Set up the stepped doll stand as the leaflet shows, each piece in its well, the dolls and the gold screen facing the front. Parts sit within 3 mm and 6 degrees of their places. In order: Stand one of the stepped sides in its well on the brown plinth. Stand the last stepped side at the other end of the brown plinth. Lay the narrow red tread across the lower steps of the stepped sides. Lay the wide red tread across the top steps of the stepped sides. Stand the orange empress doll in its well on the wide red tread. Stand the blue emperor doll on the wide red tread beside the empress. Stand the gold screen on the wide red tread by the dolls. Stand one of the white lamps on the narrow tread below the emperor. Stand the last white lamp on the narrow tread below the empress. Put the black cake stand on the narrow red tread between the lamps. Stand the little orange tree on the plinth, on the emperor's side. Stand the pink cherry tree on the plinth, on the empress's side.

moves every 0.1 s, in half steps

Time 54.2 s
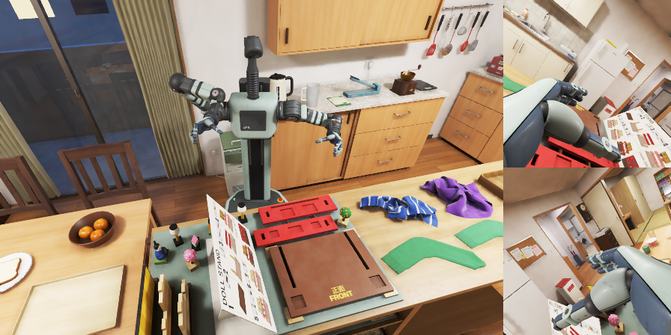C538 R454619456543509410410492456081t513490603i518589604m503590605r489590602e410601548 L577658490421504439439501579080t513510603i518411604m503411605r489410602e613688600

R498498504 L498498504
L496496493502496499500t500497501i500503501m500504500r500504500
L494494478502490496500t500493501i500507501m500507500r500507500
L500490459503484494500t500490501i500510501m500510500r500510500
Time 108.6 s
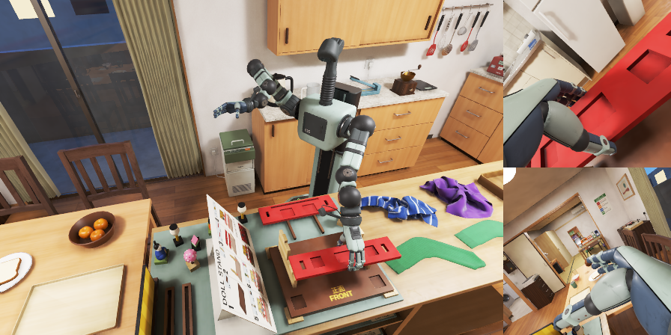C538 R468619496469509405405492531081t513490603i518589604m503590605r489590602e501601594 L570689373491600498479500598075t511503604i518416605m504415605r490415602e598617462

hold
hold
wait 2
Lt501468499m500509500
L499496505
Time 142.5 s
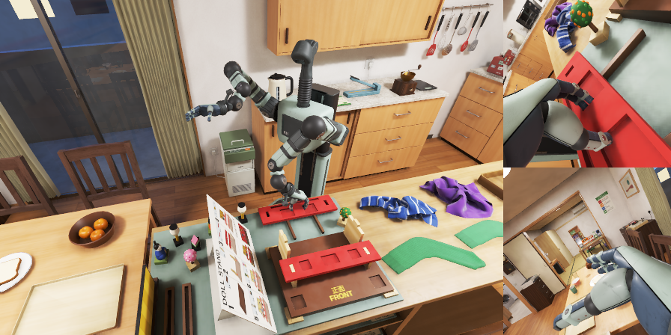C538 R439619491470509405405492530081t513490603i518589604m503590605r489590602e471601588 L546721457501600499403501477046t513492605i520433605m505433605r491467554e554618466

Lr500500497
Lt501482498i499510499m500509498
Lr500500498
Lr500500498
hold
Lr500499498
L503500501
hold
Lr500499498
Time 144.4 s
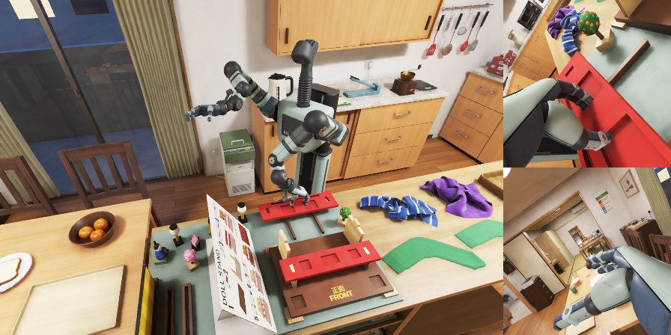C538 R439619491470509405405492530081t513490603i518589604m503590605r489590602e471601588 L546715457501600499403501477045t513492605i520434605m506434605r491465547e556614468

hold
hold
hold
L503482498
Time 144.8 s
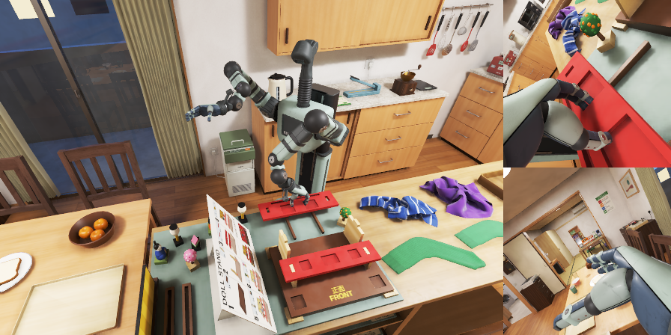C538 R439619491470509405405492530081t513490603i518589604m503590605r489590602e471601588 L546713457501600499403501477045t513492605i520434605m506434605r491465547e556613468

L506462490
L509438479
L511422466
L513412454
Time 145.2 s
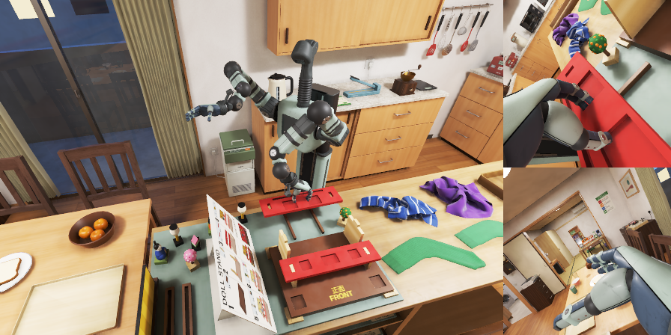C538 R439619491470509405405492530081t513490603i518589604m503590605r489590602e471601588 L548700451501600499403501477045t513492605i520434605m506434605r491465547e559607473

L516412443
L519422432
L522434421
L523450411
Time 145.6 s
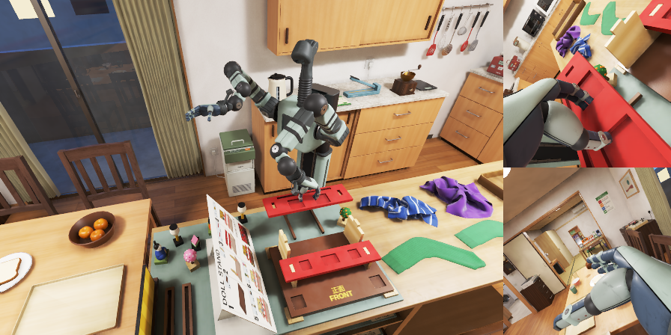C538 R439619491470509405405492530081t513490603i518589604m503590605r489590602e471601588 L552685436501600499403501477045t513492605i520434605m506434605r491465547e557603480

L523464404
L526476400
L527484397497500499500
L525494403
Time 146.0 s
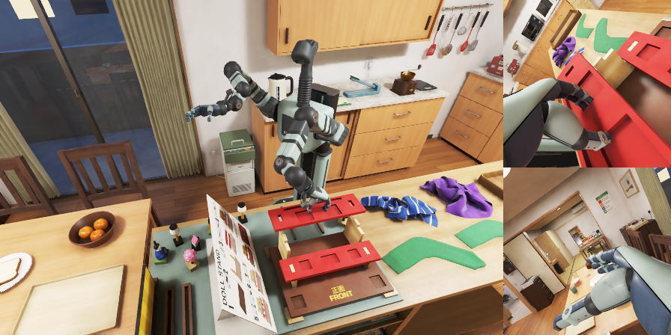C538 R439619491470509405405492530081t513490603i518589604m503590605r489590602e471601588 L556681415501600499403501477045t513492605i520434605m506434605r491465547e548613476

L522502414
L518512439
L512516465
L506510487
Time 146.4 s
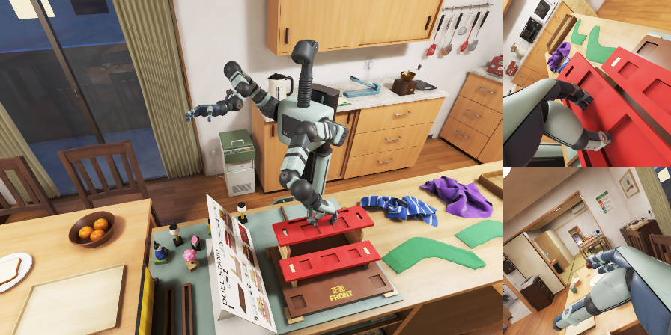C538 R439619491470509405405492530081t513490603i518589604m503590605r489590602e471601588 L559684403501600499403501477045t513492605i520434605m506434605r491465547e547624468

L503502498
hold
hold
hold
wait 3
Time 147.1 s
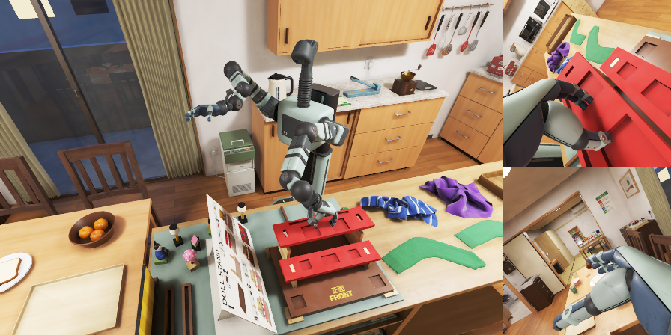C538 R439619491470509405405492530081t513490603i518589604m503590605r489590602e471601588 L559684402501600499403501477045t513492605i520434605m506434605r491465547e547625467

L501498506
hold
hold
hold
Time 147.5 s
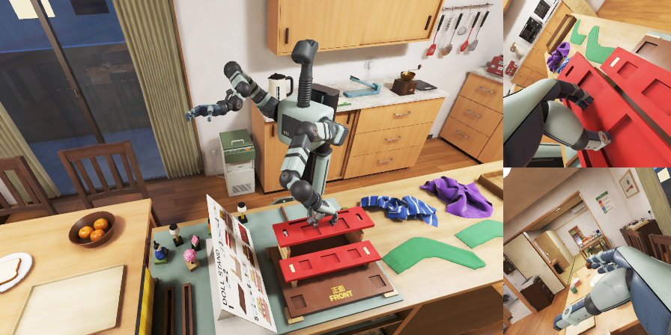C538 R439619491470509405405492530081t513490603i518589604m503590605r489590602e471601588 L559684403501600499403501477045t513492605i520434605m506434605r491465547e547625467

L500504504
L500512504500502500500
L500516504
L500516504
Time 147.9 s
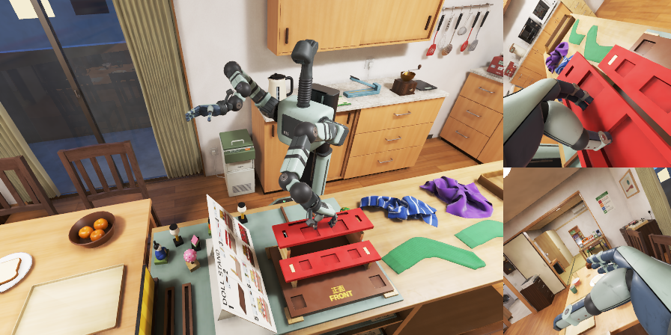C538 R439619491470509405405492530081t513490603i518589604m503590605r489590602e471601588 L559687403501600499402501478045t513492605i520434605m506434605r491465547e547625467

L500514504
L502510503
hold
hold
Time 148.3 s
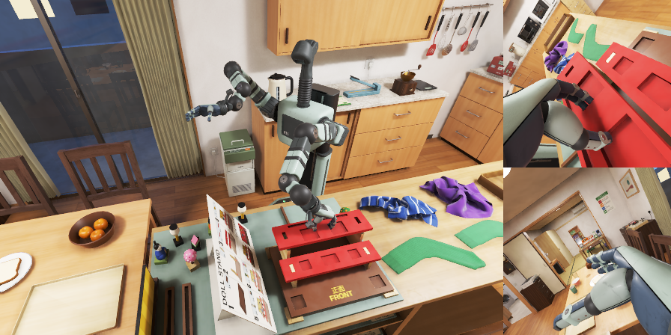C538 R439619491470509405405492530081t513490603i518589604m503590605r489590602e471601588 L559689403501600499402501478045t513492605i520434605m506434605r491465547e548626466

hold
L502504503
L502510503
L502512503
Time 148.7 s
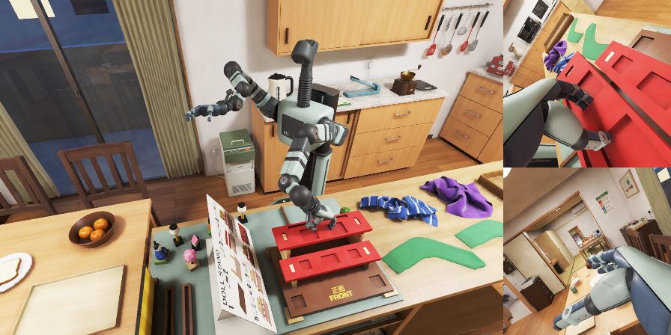C538 R439619491470509405405492530081t513490603i518589604m503590605r489590602e471601588 L559691403501600499403501478045t513492605i520434605m506434605r491465547e548626466

L502510503t501486499i500507499m499507499r500499500
Lt500495500i500502500m500502500
Lt500501500i500499500m500499500r500501500
Lr500501500
Li500499500m500499500
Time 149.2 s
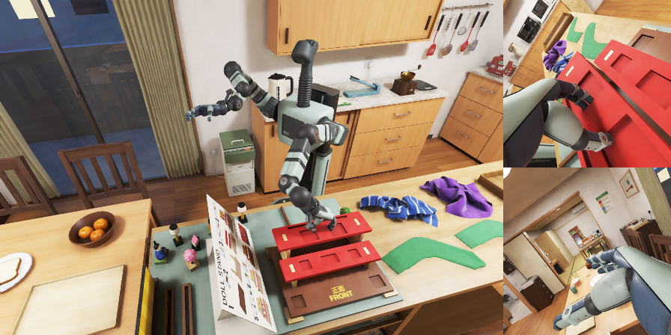C538 R439619491470509405405492530081t513490603i518589604m503590605r489590602e471601588 L559692403501600499403501478049t513494605i520432605m505432605r491465547e548626465

Lt500501500i500499500m500499500
Lt500503500i500497500m500497500
Lt500505500i500493500m500492500r500500502
Lt500503500i500494500m500491500r500501505
Lt500501500m500492500
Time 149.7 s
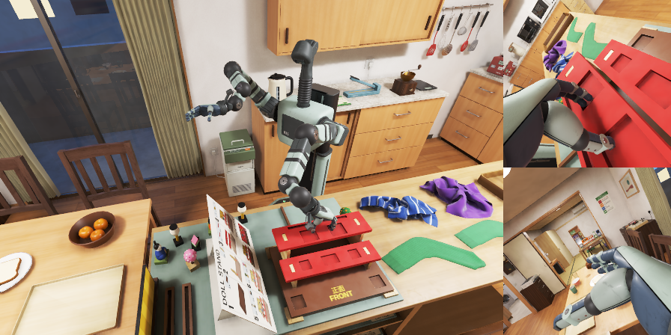C538 R439619491470509405405492530081t513490603i518589604m503590605r489590602e471601588 L559692403501600499402501478059t513498605i520426605m505426605r491465549e548626465

Rr500499500 Lt500498500r500501505
Ri501500500m501500500r500483501 Lr500500504
Ri502500500r501456489 Lm500502500
Rm502500500r502448464 Lm500503500
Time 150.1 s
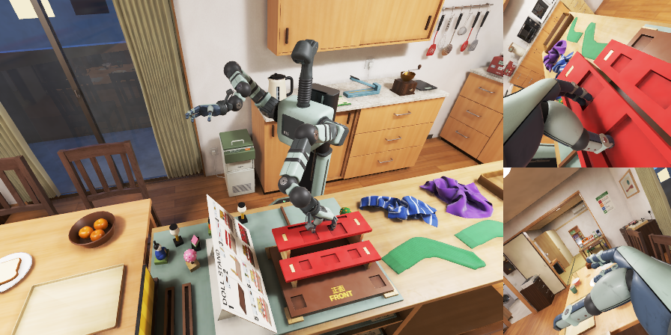C538 R439619491470509405405492530081t513490603i519589604m504590605r490556598e471601588 L559692403501600499402501478060t513496605i520425605m505423605r491466555e548626465

Rr502465456
Rr501488467 Lm500502500
hold
Rr500500495
